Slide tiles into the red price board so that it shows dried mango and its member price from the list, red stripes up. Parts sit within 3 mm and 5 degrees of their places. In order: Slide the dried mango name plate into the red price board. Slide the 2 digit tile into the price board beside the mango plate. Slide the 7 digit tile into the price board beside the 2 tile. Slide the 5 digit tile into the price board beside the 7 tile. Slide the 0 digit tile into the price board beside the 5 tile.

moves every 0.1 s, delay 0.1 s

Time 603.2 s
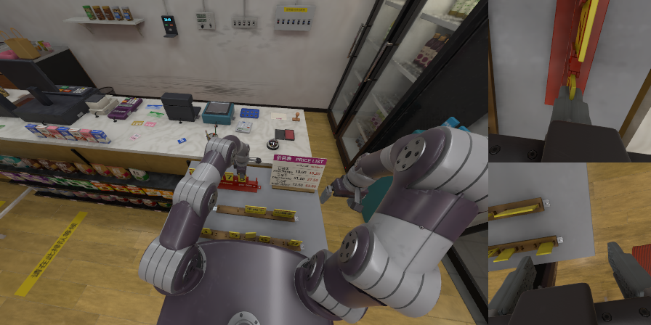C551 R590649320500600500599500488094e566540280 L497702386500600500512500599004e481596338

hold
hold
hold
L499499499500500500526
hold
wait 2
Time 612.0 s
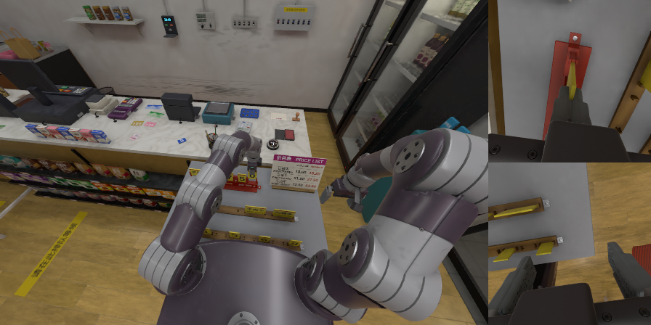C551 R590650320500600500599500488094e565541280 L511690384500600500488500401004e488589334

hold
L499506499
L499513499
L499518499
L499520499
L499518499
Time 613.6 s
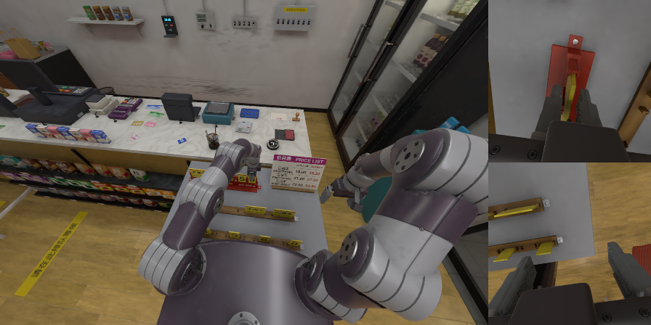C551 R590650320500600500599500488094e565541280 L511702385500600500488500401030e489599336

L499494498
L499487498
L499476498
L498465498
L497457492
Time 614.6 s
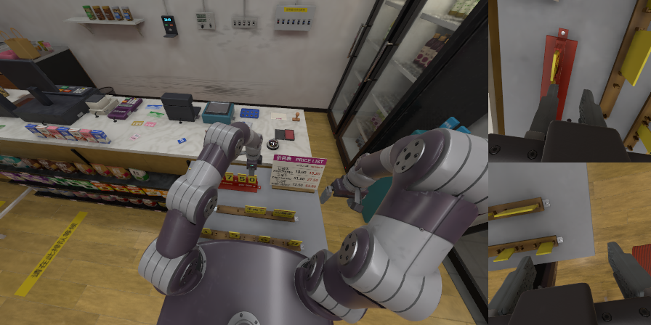C551 R590650320500600500599500488094e565541280 L510673374500600501488501401030e485568325

L497487489
L498495496
L499499498
hold
hold
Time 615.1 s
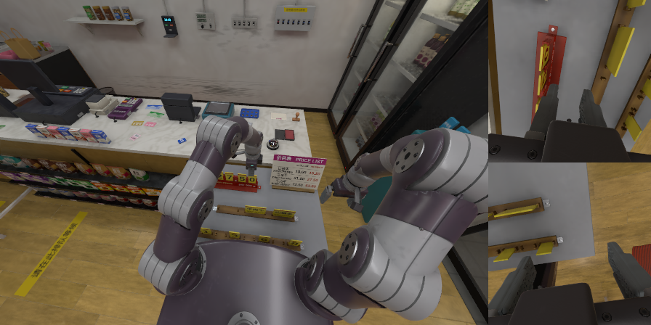C551 R590650320500600500599500488094e565541280 L509668370500600500488500401030e485565322

hold
hold
L499498499
hold
L498499499
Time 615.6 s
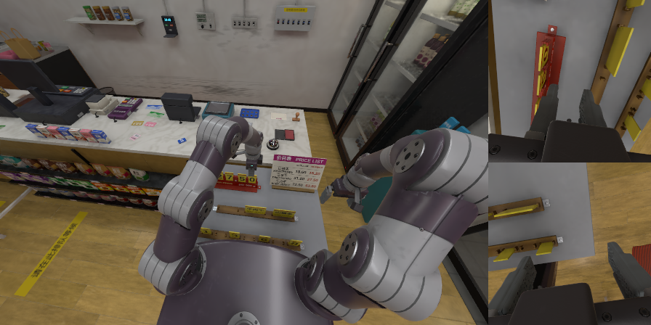C551 R590650320500600500599500488094e565541280 L509668370500600500488500401030e485565322

hold
hold
hold
hold
hold
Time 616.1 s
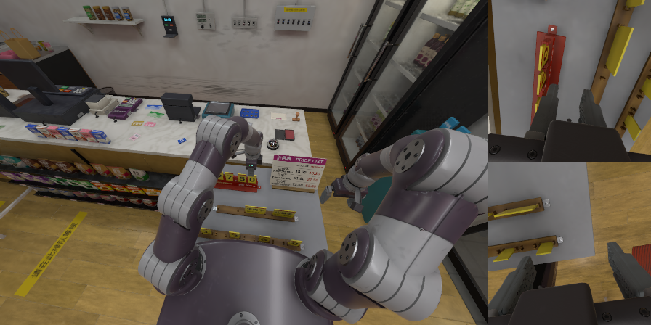C551 R590650320500600500599500488094e565541280 L509668370500600500488500401030e485564322

hold
hold
hold
hold
hold
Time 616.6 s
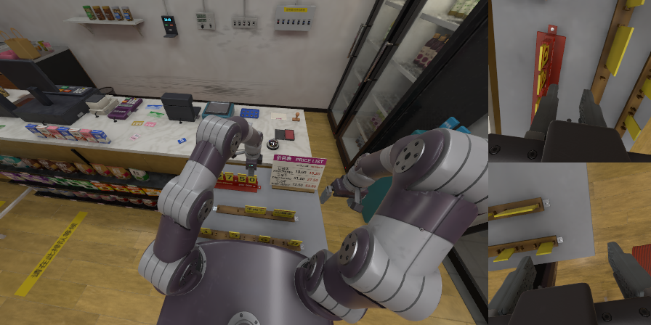C551 R590650320500600500599500488094e565541280 L509668370500600500488500401030e485564322

done
